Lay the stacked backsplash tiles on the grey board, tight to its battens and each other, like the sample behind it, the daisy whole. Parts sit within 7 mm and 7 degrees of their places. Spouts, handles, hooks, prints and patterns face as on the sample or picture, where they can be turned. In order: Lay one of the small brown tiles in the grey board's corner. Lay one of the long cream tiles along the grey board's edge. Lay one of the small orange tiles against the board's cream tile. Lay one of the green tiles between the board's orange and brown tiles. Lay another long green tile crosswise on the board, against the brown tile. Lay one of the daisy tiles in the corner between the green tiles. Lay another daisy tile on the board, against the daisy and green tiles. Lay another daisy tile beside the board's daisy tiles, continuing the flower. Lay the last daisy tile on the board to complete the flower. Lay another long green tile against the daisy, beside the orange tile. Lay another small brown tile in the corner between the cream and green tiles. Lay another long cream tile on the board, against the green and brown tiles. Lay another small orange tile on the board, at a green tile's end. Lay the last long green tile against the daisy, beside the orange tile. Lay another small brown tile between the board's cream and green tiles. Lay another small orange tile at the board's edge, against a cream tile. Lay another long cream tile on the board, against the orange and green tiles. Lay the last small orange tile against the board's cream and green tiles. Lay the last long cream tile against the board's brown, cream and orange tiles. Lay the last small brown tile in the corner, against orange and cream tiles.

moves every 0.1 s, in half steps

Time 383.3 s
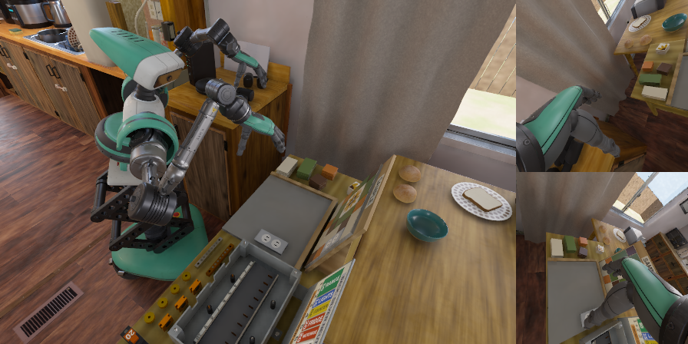C541 R498613409500600500594500533096t515488623i521606624m504606625r487607622l472604602e430626365 L488605498500600500406500467096t515512623i521394624m504394625r487393622l472396602e420582559

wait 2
Li501500500r500511501l500502501
Li502500500m501500500r500542494l502524507
Lm502500500r502564467l506554496
Li502500500r503553447l507562468
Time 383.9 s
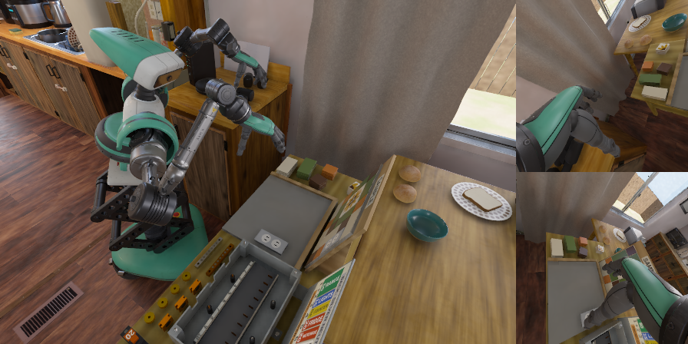C541 R498613409500600500594500533096t515488623i521606624m504606625r487607622l472604602e430626365 L488605498500600500406500467096t515512623i523395624m505394625r488435615l474421609e420582559

Lr502525453l504540454
Lr501504475l502513464
hold
Lr500500498
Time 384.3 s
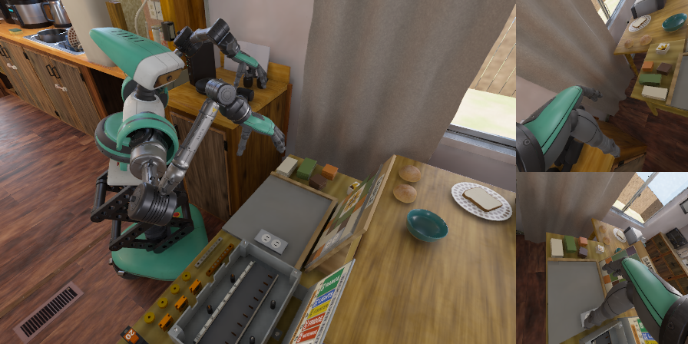C541 R498613409500600500594500533096t515488623i521606624m504606625r487607622l472604602e430626365 L488605498500600500406500467096t515512623i524395624m506394625r490460568l478461564e420582559

R498494501 L498494501r500500498l501500498
R497484499e498488501 L497484499e499490498
R495472498e495474498 L495470498l500500498e497478497
R495458498501500497500e490458496 L495458498501500497500l500500498e491462495
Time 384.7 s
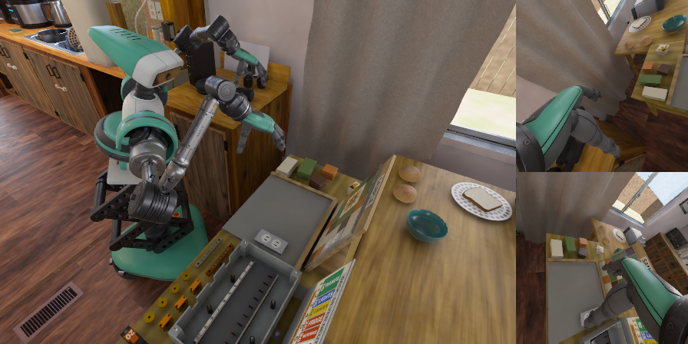C541 R498610409500600500594500533096t515488623i521606624m504606625r487607622l472604602e430624365 L487601498500600500406500467096t515512623i524395624m506394625r490460566l479461562e420580559

R496452500e490450498 L496452500e489458494
R497444499e495444498 L497446499e489454489
R500452500e493446499 L500452500l500500499e490458491
R500456500e490450498 L500458500e491458493
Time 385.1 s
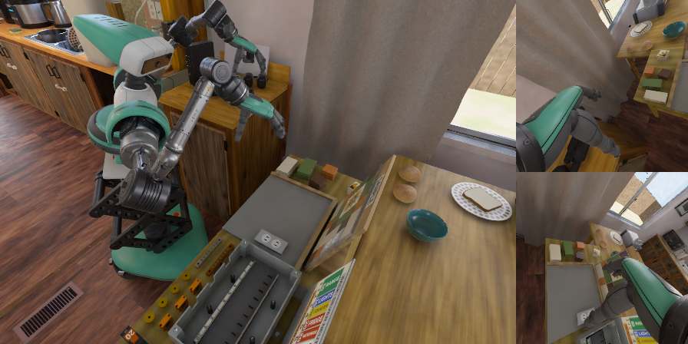C541 R497599408501600500594499533096t515488623i521606624m504606625r487607622l472604602e429612365 L487590498501600501406501467096t515512623i524395624m506394625r490460566l479461560e417571557

R500460500e490452496 L500460500e490460496
R498460501e488452497 L500460500e490460496
R498458501e488450497 L500458500e490458496
R500458500e488448497 L501458502e489456494
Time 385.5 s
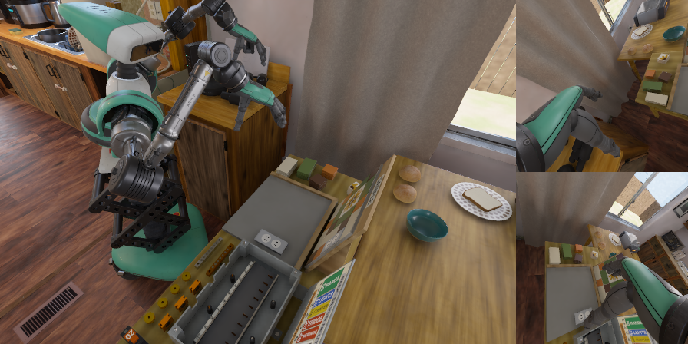C541 R497591408501600500594499533096t515488623i521606624m504606625r487607622l472604602e427602364 L487582498501600501406501467096t515512623i524395624m506394625r490460566l478461560e415562555

R502456499e490446498 L501458502e489456494
R503456501e490446498 L500458500e491456493
R501456502e488446497 L500456500e491456493
R500454500e488442497 L501454502e491454493
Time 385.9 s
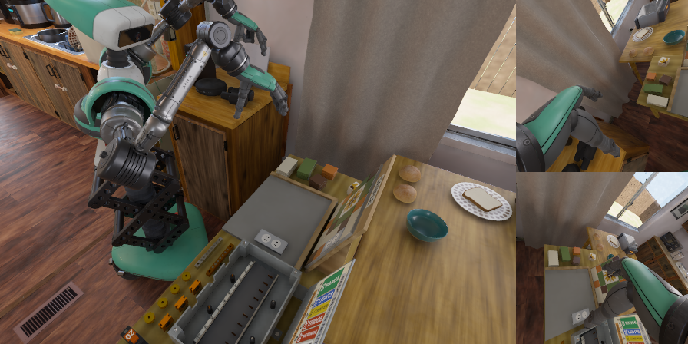C541 R497582409501600500594499533096t515488623i521606624m504606625r487607622l472604602e425591363 L487573498501600501406501467096t515512623i524395624m506394625r490460566l478461560e413553554

R500452500e488440497 L501454502e491454493
R500454500e488442497 L500456500e492456492
R500458500e488444497 L503458501e492458492
R503460501e490446498 L503460501e493460494
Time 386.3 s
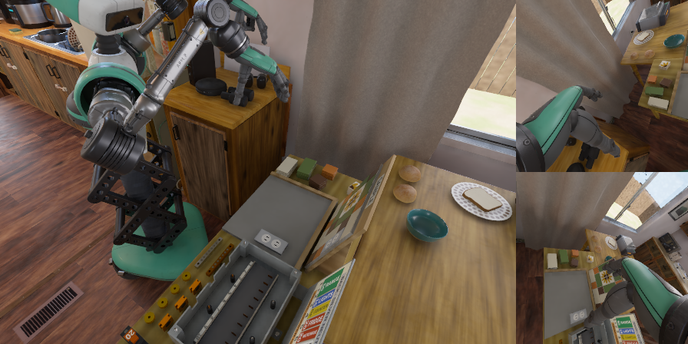C541 R497573409501600500594499533096t515488623i521606624m504606625r487607622l472604602e422578363 L487564498501600501406501467096t515512623i524395624m506394625r490460566l478461560e412544552

R503460501e490446498 L503460501e495460493
R503468501498500501500e490450498 L503466501498500501500e496462495
R500474500e490458496 L501476502e497466499
R500486500e492474497 L501486502e501480502
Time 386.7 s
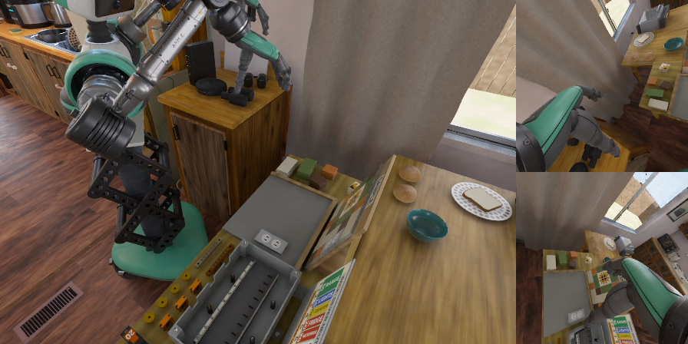C541 R498565409501600499594500533096t515488623i521606624m504606625r487607622l472604602e420568362 L488557498500600500406500467096t515512623i524395624m506394625r490460566l478461560e411536552

hold
R503502501
L500500500
R500498500
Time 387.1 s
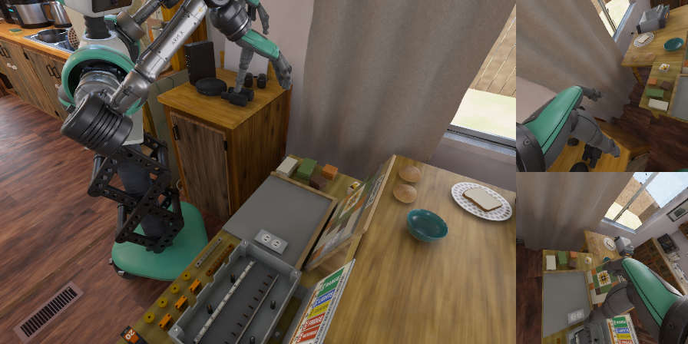C541 R498565409501600500594500533096t515488623i521606624m504606625r487607622l472604602e420567362 L488556498500600500406500467096t515512623i524395624m506394625r490460566l478461560e411535552

hold
B501499498
B503498491
B507495481
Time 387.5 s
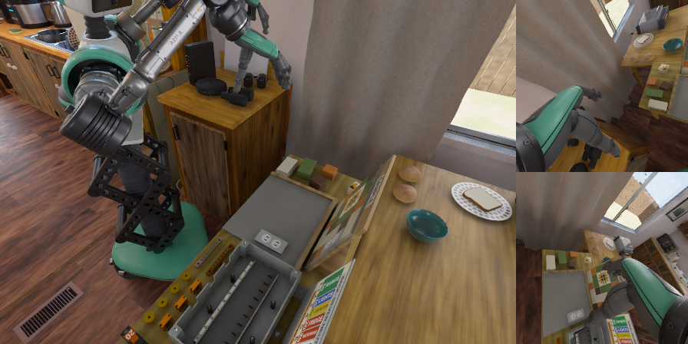C541 R497565408501600499595499532096t515488623i521606624m504606625r487607622l472604602e419567361 L488556497500600500405500468096t515512623i524395624m506394625r490460566l478461560e412535552

L504500498501500502500 B512491470
B517488459
B520485449
B523482441
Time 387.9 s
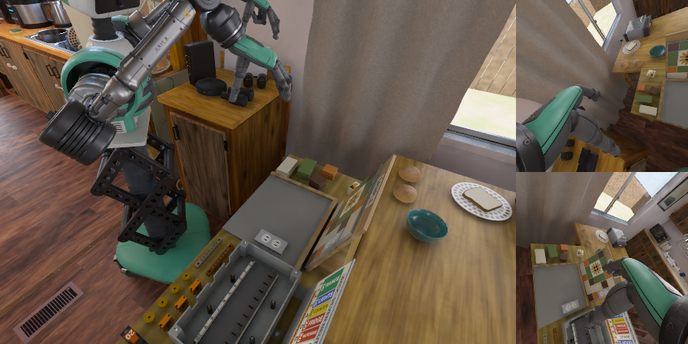C541 R496565391501600499598499522096t515488623i521606624m504606625r487607622l472604602e413567354 L497556481500600500402500479096t515512623i524395624m506394625r490460566l478461560e427535543

B526479434
B528478427
B530477422
B531475419
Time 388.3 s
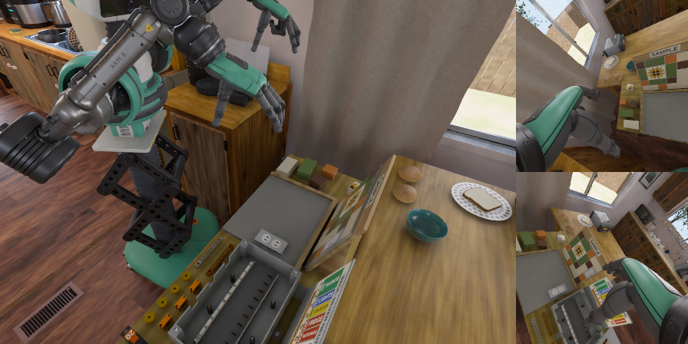C541 R489565361501600499600499501096t515488623i521606624m504606625r487607622l472604602e400567341 L508556449499600500400499499096t515512623i524395624m506394625r490460566l478461560e453535524

B532474417
B532474416
B532475417
B531476420
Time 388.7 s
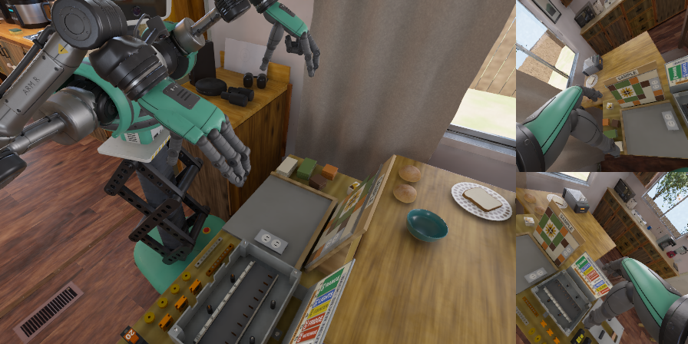C541 R474565328500600499597500477096t515488623i521606624m504606625r487607622l472604602e382567331 L513556409499600500403499523096t515512623i524395624m506394625r490460566l478461560e477535495

B529477425
B527478430
B524481437
B521484445
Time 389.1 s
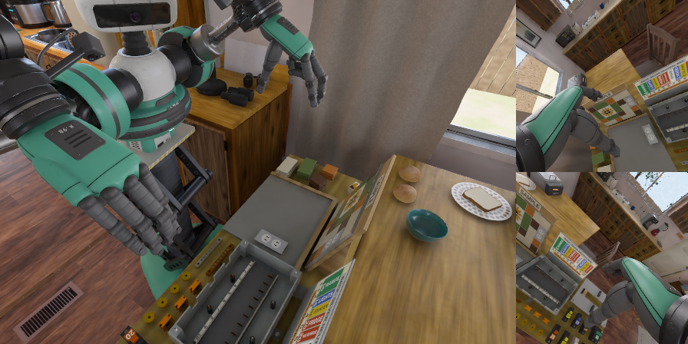C541 R454565304500600499591499458096t515488623i521606624m504606625r487607622l472604602e365567325 L509556375500600501409499542096t515512623i524395624m506394625r490460566l478461560e491535467

B518487454
B515489464
B510493474
B506496486
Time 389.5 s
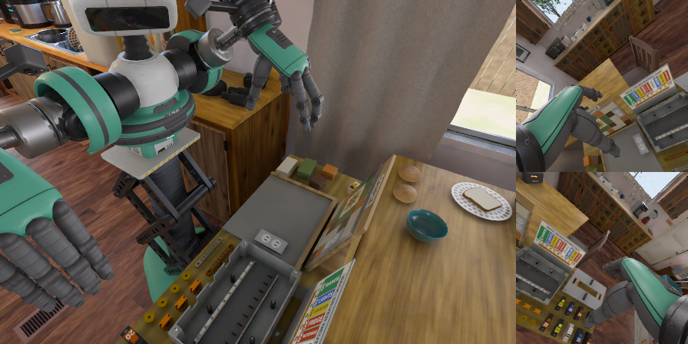C541 R442565292500600499586499448096t515488623i521606624m504606625r487607622l472604602e356567324 L504556357500600501415499552096t515512623i524395624m506394625r490460566l478461560e497535451

hold
hold
hold
hold
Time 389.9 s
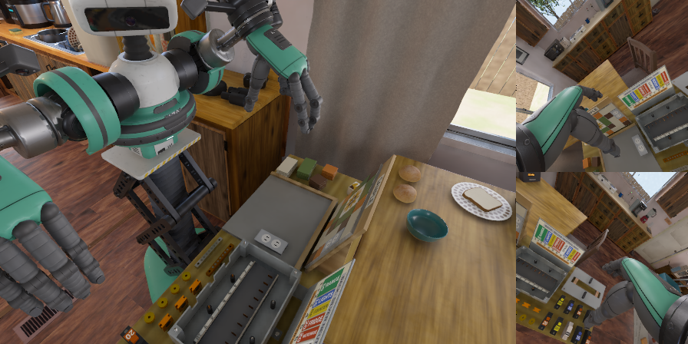C541 R441565292500600499585499448096t515488623i521606624m504606625r487607622l472604602e355567323 L504556356500600500415500553096t515512623i524395624m506394625r490460566l478461560e497535449

hold
hold
hold
L498502501498500505500
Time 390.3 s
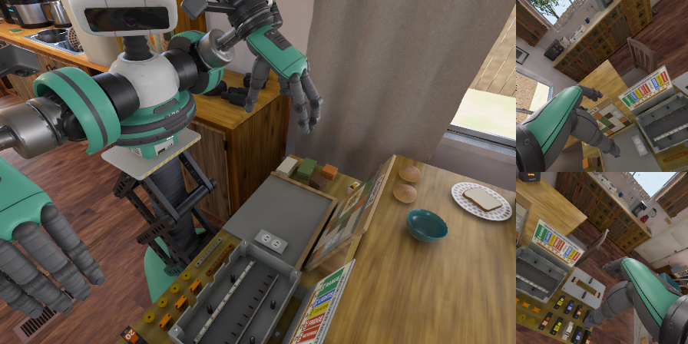C541 R441565292500600499585499448096t515488623i521606624m504606625r487607622l472604602e355567323 L504556356500600500415500553096t515512623i524395624m506394625r490460566l478461560e497535449

L493506499494500511500
L487514495490498522500
L480518493485498532500e519514514
L475518491481496543500e524516520
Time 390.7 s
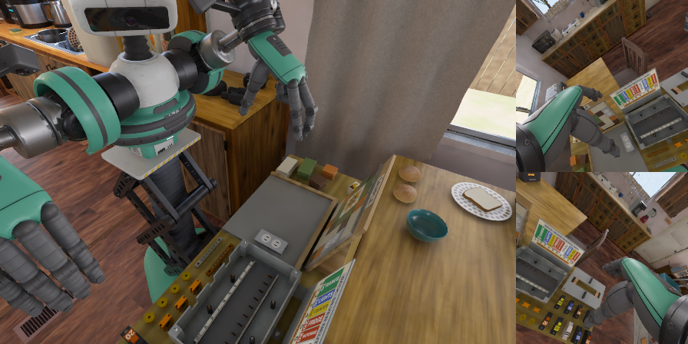C541 R441565292500600499585499448096t515488623i521606624m504606625r487607622l472604602e355567323 L501559355485599494415491552096t515512623i524395624m506394625r490460566l478461560e500538451

L468518492478494551500e530524524
L463512494476490562500e536534528
L458506498475486574500e540542533
L457490501475482584500e541546539
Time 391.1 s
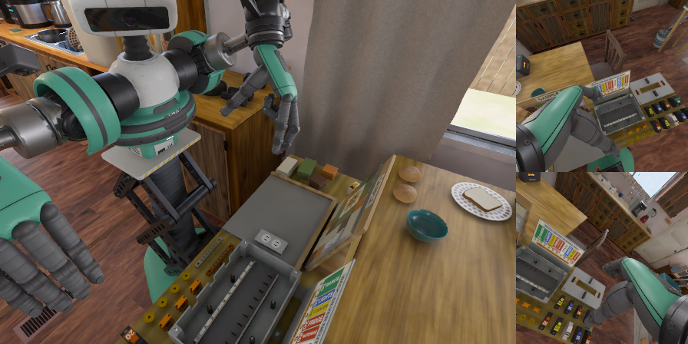C541 R441565292500600499585499448096t515488623i521606624m504606625r487607622l472604602e355567323 L492561353447582476421464550096t515512623i524395624m506394625r490460566l478461560e507544457

L461476506477476594500e541554546
L471460512479472604500e540556548
L485446521483470614500e538560558
L504430531489468624500e534566564
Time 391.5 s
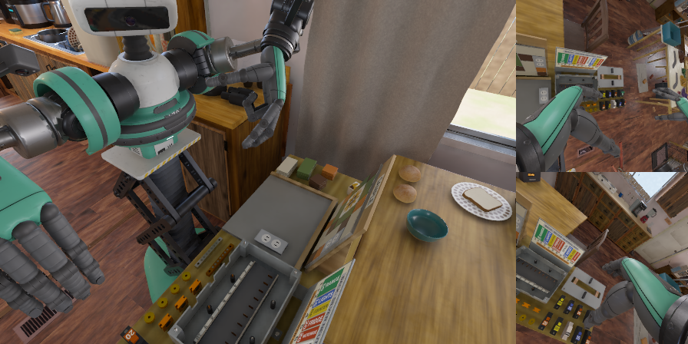C541 R441565292500600499585499448096t515488623i521606624m504606625r487607622l472604602e355567323 L484551354415524453453425546096t515512623i524395624m506394625r490460566l478461560e515555467

L528424540495468632500e530570570
L554422546502468638500e521572576
L582430555507470645500e513572583
L605440564511472649500
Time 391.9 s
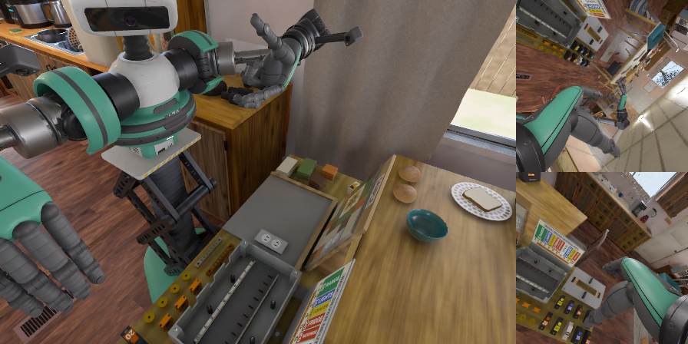C541 R441565292500600499585499448096t515488623i521606624m504606625r487607622l472604602e355567323 L495533362444450434527414543096t515512623i524395624m506394625r490460566l478461560e519569483

L625464571515478654500
L636488575518484655500
L639516578519486657500
L632544581519490657500
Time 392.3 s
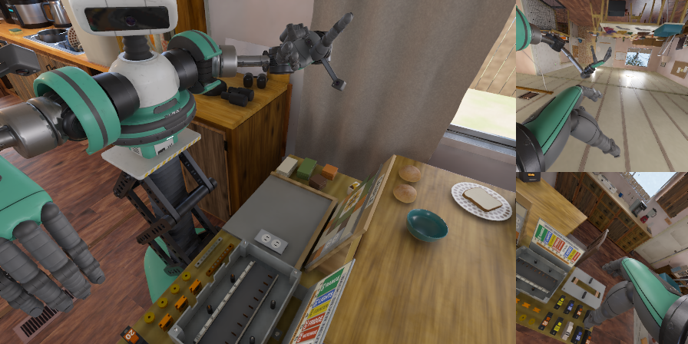C541 R441565292500600499585499448096t515488623i521606624m504606625r487607622l472604602e355567323 L525529377523440423587477544096t515512623i524395624m506394625r490460566l478461560e517581502

L617572581516492656500
L599594580515492654500
L576610577514490651500
L551620574513488644500
